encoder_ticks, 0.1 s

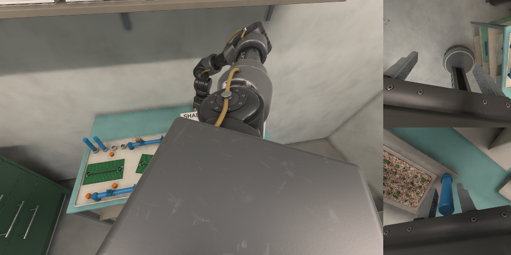R joints 72 93 -113 88 -49 2 -80, 242 -694 101, 0 0 -100, 25 97 0, 38. L joints 126 38 -126 101 -73 25 148, 529 332 391, 0 0 -100, 0 -100 0, 110. Torso joints 926. Base. Head -70 51. Camera 76 -71 756, 22 -59 -78, -94 -34 0
2866,3111,761,3050,1491,2074,1138,38,3477,2479,617,3196,1220,2328,3732,110,926,0,0,2048,1252,2627

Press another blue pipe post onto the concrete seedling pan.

2887,3141,808,3076,1425,2064,1128,38,3478,2481,617,3198,1220,2327,3732,110,926,0,0,2048,1253,2627
